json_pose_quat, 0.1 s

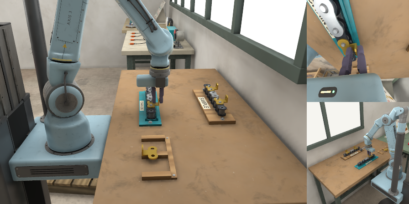R 376 37 59, 0 -1 -100, 100 0 0, 13. Camera 316 -816 422, 4 92 -40, 100 -5 0
{"arm": {"position": [0.376, 0.037, 0.059], "rotation": [0.002, 0.707, 0.707, -0.004], "gripper": 0.013}}

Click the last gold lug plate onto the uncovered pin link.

{"arm": {"position": [0.375, 0.032, 0.083]}}
